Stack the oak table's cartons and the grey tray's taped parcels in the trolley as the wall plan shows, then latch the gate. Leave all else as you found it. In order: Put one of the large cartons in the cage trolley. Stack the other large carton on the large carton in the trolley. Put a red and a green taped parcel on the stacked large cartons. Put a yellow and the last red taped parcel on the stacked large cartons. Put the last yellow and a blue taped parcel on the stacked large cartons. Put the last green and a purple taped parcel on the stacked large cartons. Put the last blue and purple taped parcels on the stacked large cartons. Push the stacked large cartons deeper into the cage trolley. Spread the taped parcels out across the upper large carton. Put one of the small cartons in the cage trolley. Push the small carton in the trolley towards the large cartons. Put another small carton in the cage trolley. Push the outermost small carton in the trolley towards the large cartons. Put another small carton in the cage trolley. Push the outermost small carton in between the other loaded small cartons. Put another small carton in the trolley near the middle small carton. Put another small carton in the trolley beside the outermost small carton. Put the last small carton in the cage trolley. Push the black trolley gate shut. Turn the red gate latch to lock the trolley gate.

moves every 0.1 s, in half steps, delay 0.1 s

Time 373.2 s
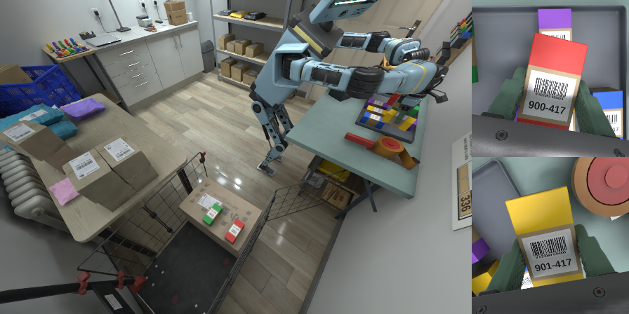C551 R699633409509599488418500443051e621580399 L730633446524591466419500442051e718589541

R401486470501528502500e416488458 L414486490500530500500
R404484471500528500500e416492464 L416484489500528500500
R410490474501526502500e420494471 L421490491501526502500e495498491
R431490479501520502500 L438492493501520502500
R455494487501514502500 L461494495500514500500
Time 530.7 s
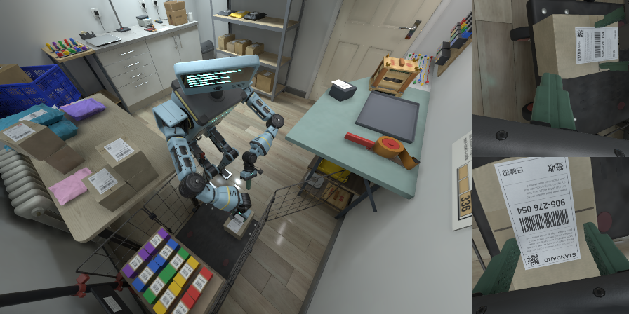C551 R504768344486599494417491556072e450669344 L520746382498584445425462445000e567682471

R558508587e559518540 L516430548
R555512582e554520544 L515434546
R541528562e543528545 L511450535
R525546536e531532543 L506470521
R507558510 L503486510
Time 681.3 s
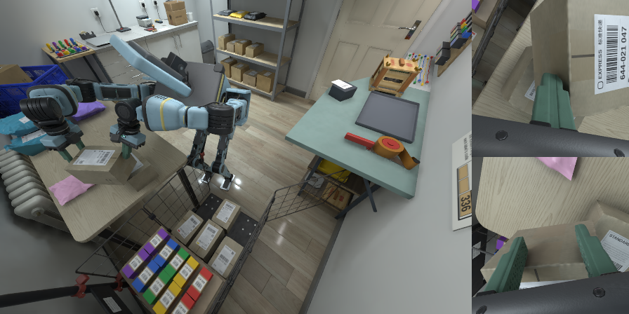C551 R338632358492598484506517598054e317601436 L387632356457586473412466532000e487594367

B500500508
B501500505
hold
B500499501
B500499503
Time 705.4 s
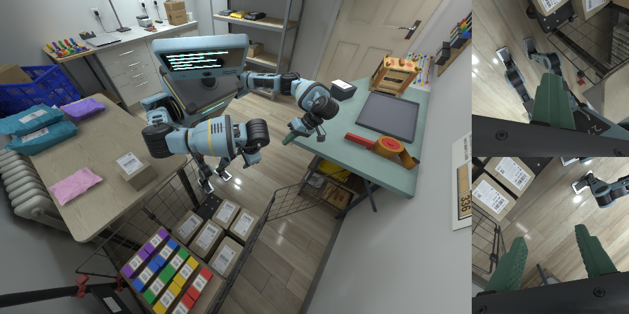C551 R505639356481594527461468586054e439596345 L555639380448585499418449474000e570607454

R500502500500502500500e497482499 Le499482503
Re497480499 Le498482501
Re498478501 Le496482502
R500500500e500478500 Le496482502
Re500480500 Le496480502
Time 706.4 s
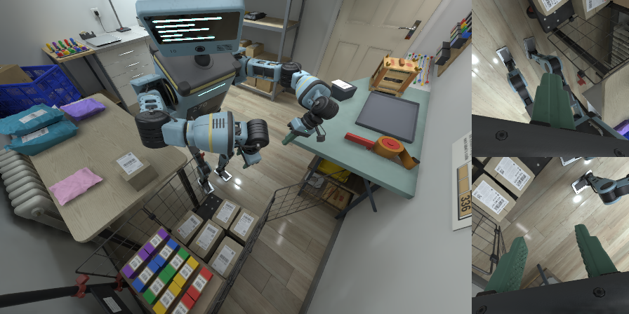C551 R505639356481594527462467586054e439584345 L555639380448585499418450474000e568596455

R498500501e501488502 L500500500e496490497
Re501490502 Le497492499
R500496500 L499494498
hold
L500498500
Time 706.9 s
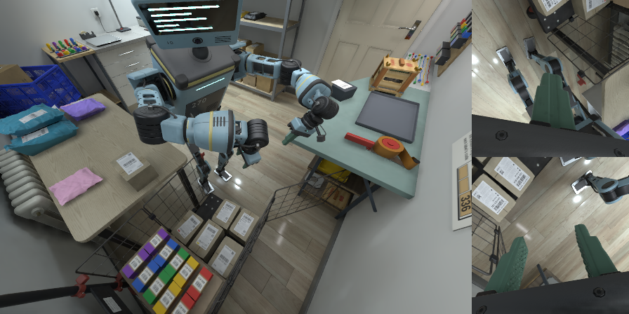C551 R505639357481594527462467587054e439581346 L555639380448585499418450474000e567593455

hold
hold
hold
B500500499
B499499494
B498499485
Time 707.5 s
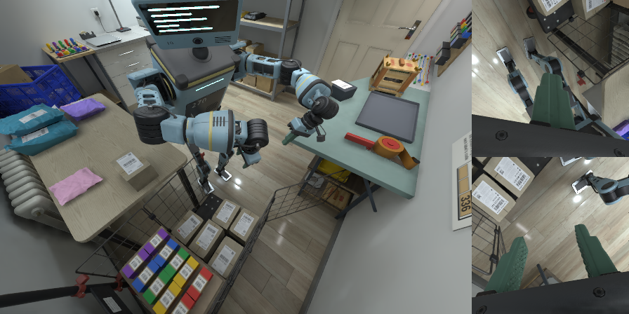C551 R505639356481594527462468587054e439581346 L555639380448585499418450474000e567593455

B496498475
B495498467
B494497459
B492497452
R500500500 B491496444
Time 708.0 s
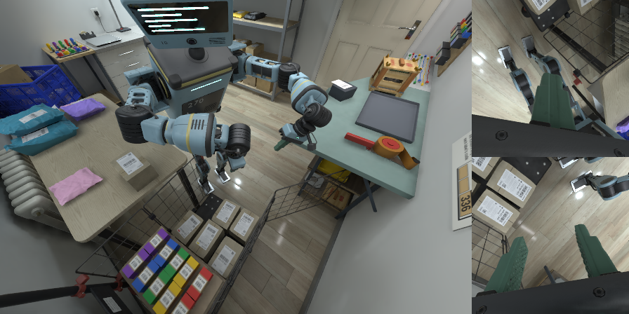C551 R491639352484594529471468590054e424581348 L543639370448585505416449482000e562593443

B491496439
B490495433
B489495428
B488495425
B488495423
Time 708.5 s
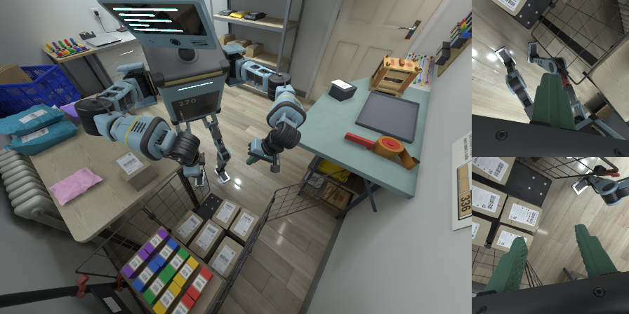C551 R454639346491594532494468594054e388581359 L509639351451585517414449503000e545593418

B487495420
B487495419
B487495419
B488495421
B488495423
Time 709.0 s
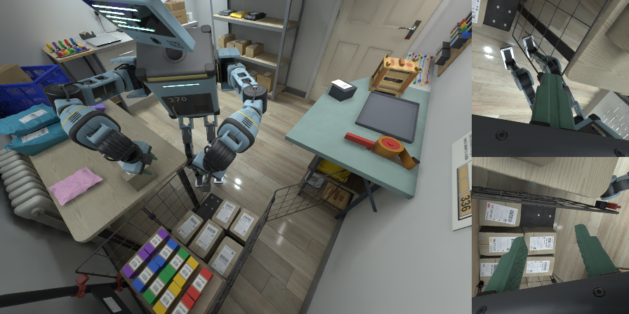C551 R408639352501594533522468592054e349581384 L461639341458585531419450529000e516593393

B489495426
B489495430
B490496435
B491496441
L502500499501500502500 B492496447
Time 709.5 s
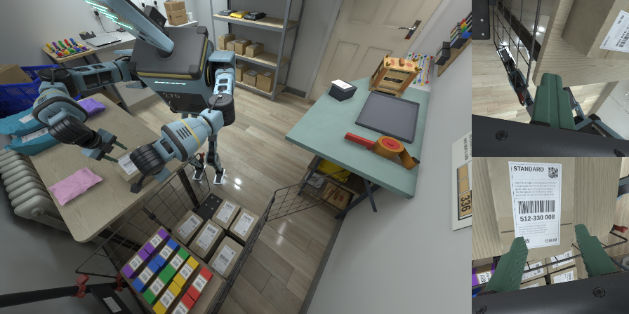C551 R366639372511594531549468581054e317581423 L414639345470585542431450552000e479593378

B493497454
B494498462
B496498471
B497498479
B498499487
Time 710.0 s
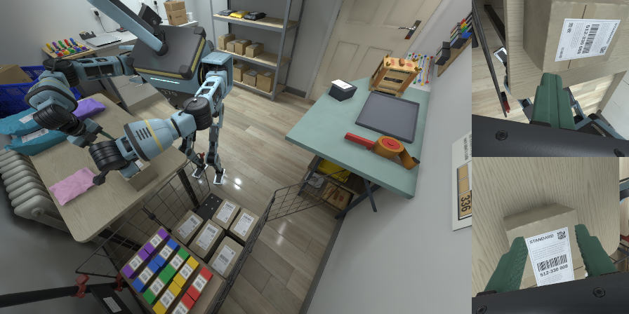C551 R349639385515594529560468573054e309581439 L392639351475585547439449561000e465593375

L500500500
hold
hold
hold
hold
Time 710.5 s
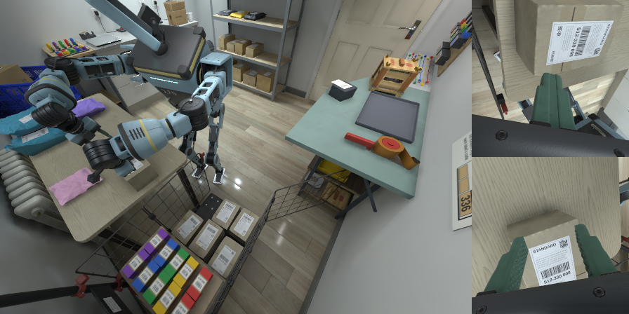C551 R347639387516594529561468572054e308581442 L389639352476585547441449562000e462593375

hold
hold
R499518498500498500500 L502518499500498500500
R496538497500496500500 L503538501500496500500
R495558496502494499500 L504558503500496500500
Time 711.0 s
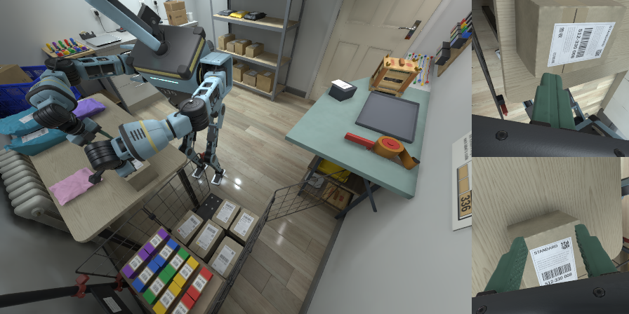C551 R346642387516594529561468573054e308582442 L389642353476585547440449562000e462594375

R495570496502494499500 L505568502500496500500
R496566497500496500500 L504566500500496500500
R497552499 L501552502
R500544500e503516496 L499542503
R501542502 L498540501
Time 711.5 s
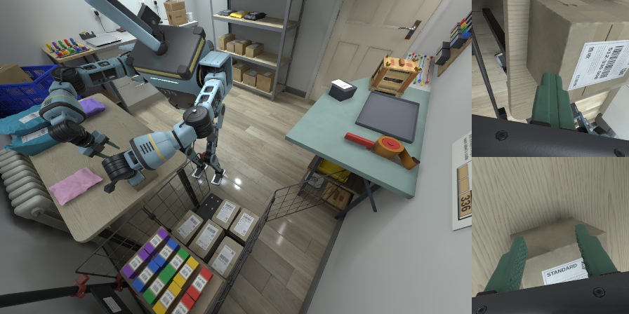C551 R345658386515594530558467575054e309591440 L390658353475585546438449560000e465603374

R502538499 L498538501
R501534497 L496534502
R506522495 L493522504
R512508492 L488510508e495514503
R515502490 L488502511
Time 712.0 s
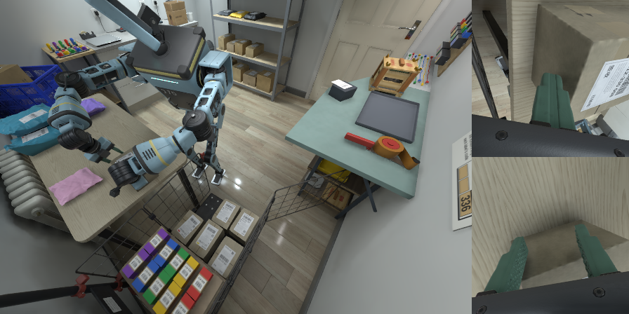C551 R346666385515594530558467575054e310596438 L389666354475585546438449560000e463608375

R515500490 L486500512
R515500490499498498500 L486500512
R518500491 L484500513
hold
hold
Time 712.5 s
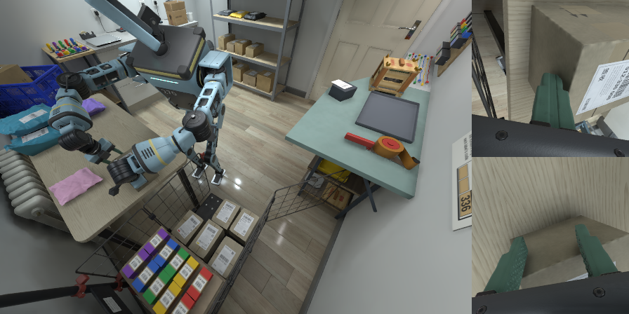C551 R347667384515594530559467573054e312596437 L388666355476586545437451560000e462609375

hold
R517498494 L482498514
R517496494 L481496516
R517494494 L481492516
R518488495 L480486514
R518476495 L480472514
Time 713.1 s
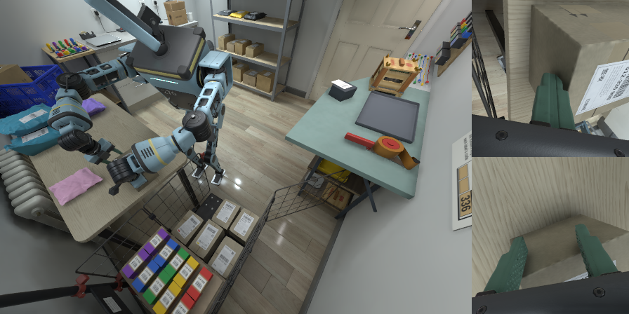C551 R347666383515594530560467573054e312596437 L388666355477586545437451560000e462608375

R518464495 L480458514
R516446496e507468496 L480440514
R516432496 L480428514
R514428502 L481420519504500507500
R509432509499494498500 L478424527504498507500
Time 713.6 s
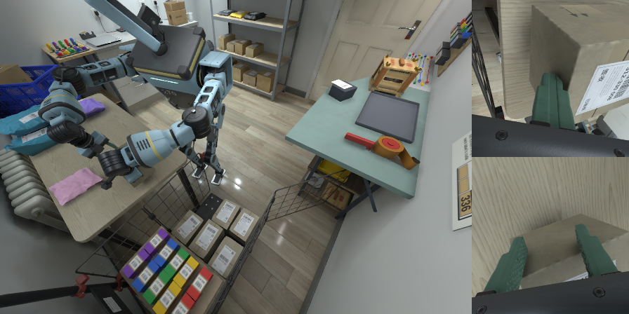C551 R347654384515594530559467574054e312590438 L388654355477586545436452560000e463603374

R502442521499490498500 L473438543503496505500
R493458535500490496500 L466454560503496505500
R483476551500488496500 L461470578504494507500e517484498
R477488561501486497500e458484546 L456482590502492508500
R476494566501486497500e457488551 L457488596502490508500
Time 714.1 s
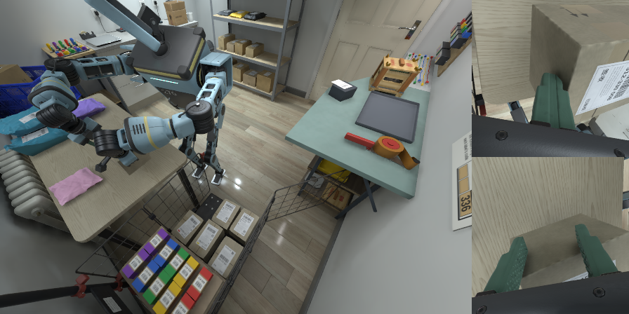C551 R341643394513594530555468577055e304583446 L383643368474586543433452557000e468596374

R474496567499486498500e458492553 L457488596504490507500
R474498567501486497500e460498554 L457490596504490507500
R472494568501486497500e462498558 L454488595502490508500
R473496570501486497500e467496558 L456490594502490508500
R473496570501486497500e468496561 L456488594502490508500
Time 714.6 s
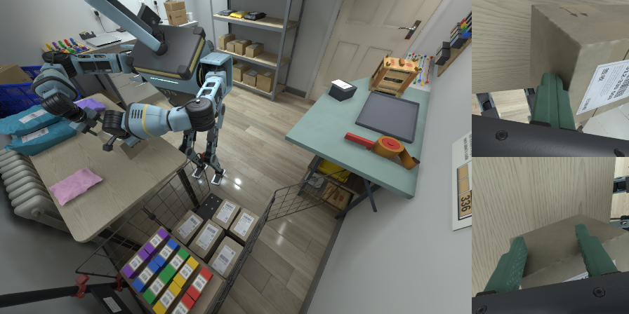C551 R330643413510594531547468582055e291582462 L375642391469586540428451550000e469593374

R473496570501486497500e469506563 L456490594501490506500
R472496568502486499500e472508564 L457490592501490506500
R470498569502486499500e476508564 L455490593502490508500
R471498571501488497500e479506569 L456490590502488508500
R471496571501488497500 L456490590501488506500
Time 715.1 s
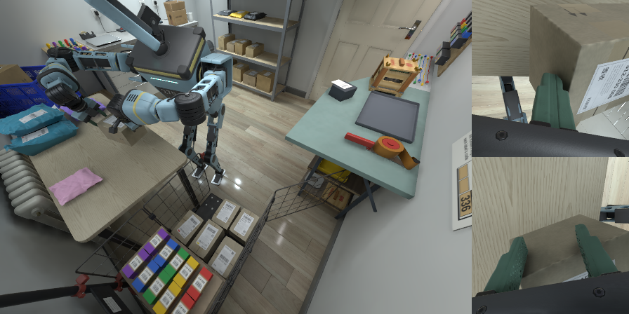C551 R320642432507594532538468587054e283583481 L366642415465586536424451543000e460588375

R471496571502486499500 L456488590501490506500
R471498571502486499500 L456490590501490506500
R473498570502488499500 L457492587501488506500
R476498564502488499500 L460492579501490506500
R481498555502488499500 L465492567501492506500
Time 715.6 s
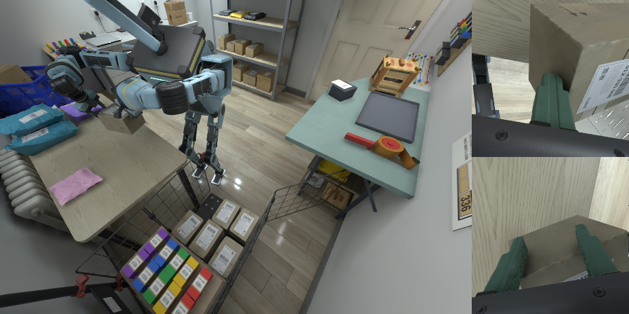C551 R310642451504594533530468590054e279587502 L357641438461586532421451536000e445581382

R490498537 L471492549501494506500
R497498524501494497500 L477492530501496506500
R502498513 L483492515
hold
hold
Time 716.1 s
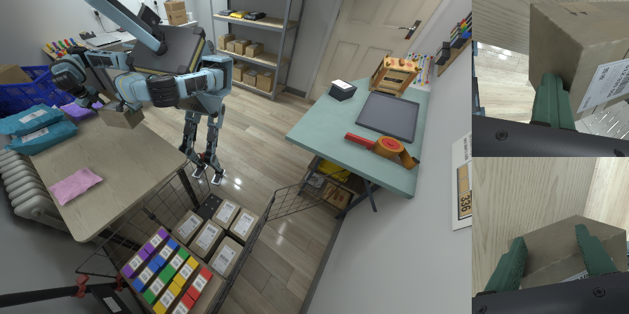C551 R306642458503594533526468591054e279591513 L353641447460586531420451533000e437578387

R509500500
hold
B500500501
B501500504
B501500506
B501501508
B501501510
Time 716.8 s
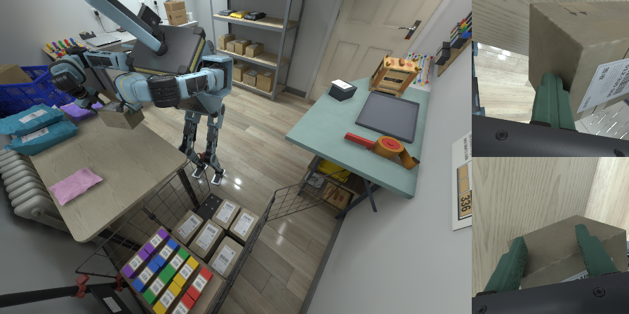C551 R306642456502594533524468591054e278591511 L354641446459586530419451532000e438578387

B502501512
B502501514
B502501515
B502501516
B502501517
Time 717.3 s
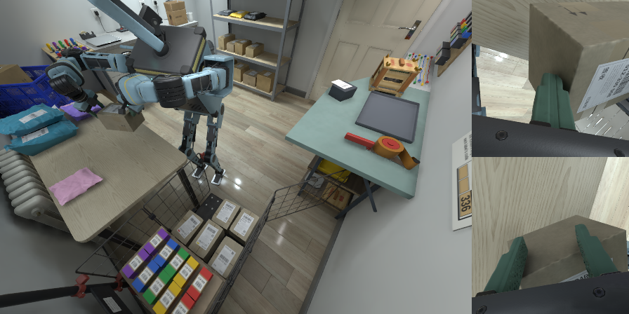C551 R308642449501594533520467592054e278591503 L357641441458586528418451528000e443578386

B502501517
B502501516
B502501515
B502501515
B502501514
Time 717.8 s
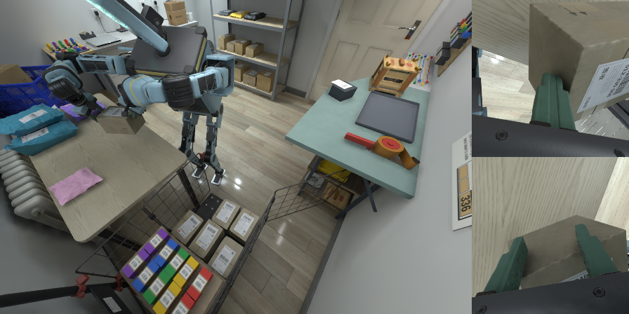C551 R312642441498594533514467594054e278591492 L361641436456586525416451523000e450578386

B502501512
B501501510
B501500508
B501500506
hold
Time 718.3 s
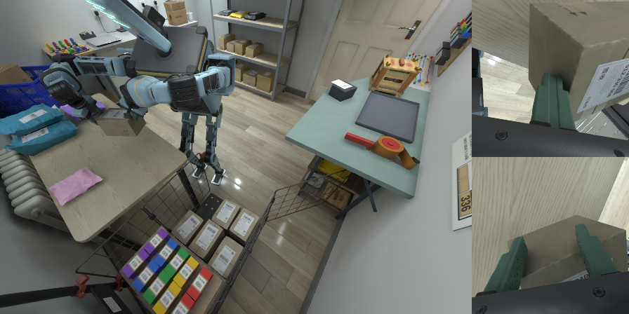C551 R314642435497594533510467594054e279591485 L363641432455586524415451519000e455578387

B500500501
B500500502
B500500505
B501501507
B502501509
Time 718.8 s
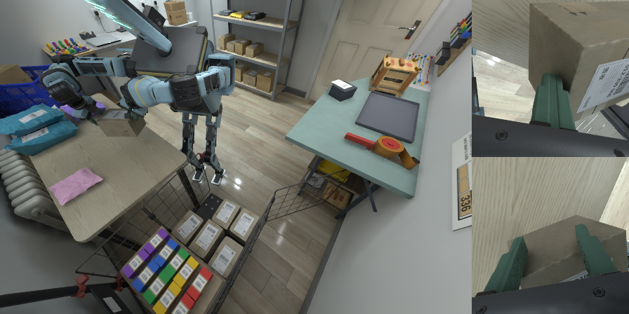C551 R315642434497594533509468594054e279591483 L364641431455586523415451518000e456578387

B502501511
B502501513
B502501515
B502501516
B502501516
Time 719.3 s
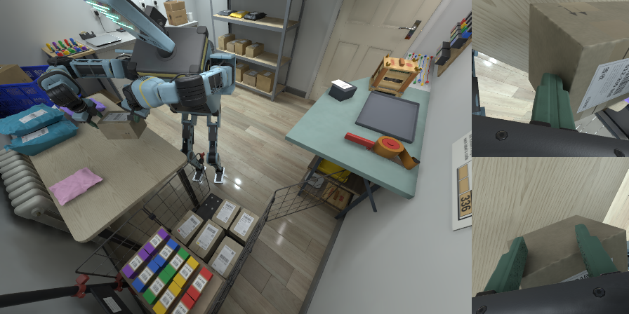C551 R318642427495594533504467594054e280591475 L367641427454586521414451514000e461578387

B502501516
B502501516
B502501516
B502501515
B502501514
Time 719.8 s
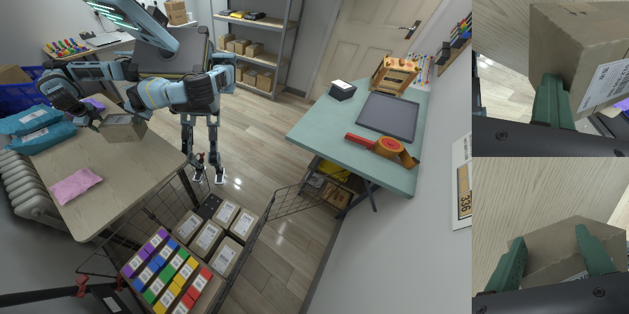C551 R323642419493594532499467595054e281591465 L372641422453586518414451509000e468578388

B501501512
B501501511
B501500508
B501500506
hold
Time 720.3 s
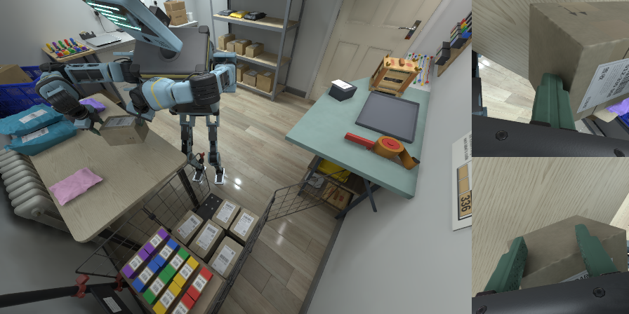C551 R326642414492594532495467594054e283591458 L375641419452586516413451505000e473578389

B500500501
B500500502
B501500505
B501501507
B501501509
